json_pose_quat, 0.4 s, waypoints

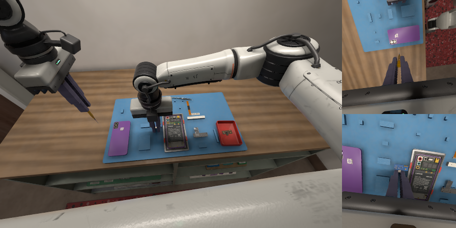R 411 16 36, 0 0 -100, -4 -100 0, 7. L 436 229 188, 0 0 -100, -100 4 0, 10. Base. Head -8 54. Camera 142 -9 507, 58 -8 -81, -13 -99 0
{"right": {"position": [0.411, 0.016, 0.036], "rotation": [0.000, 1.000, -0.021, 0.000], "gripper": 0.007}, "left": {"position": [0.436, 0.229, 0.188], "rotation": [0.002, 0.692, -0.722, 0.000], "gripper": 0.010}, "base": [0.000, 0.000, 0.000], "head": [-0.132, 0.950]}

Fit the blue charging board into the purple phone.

{"right": {"position": [0.351, -0.030, 0.064], "rotation": [0.001, 1.000, -0.021, 0.001], "gripper": 0.004}, "left": {"gripper": 0.000}, "head": [-0.134, 0.949]}
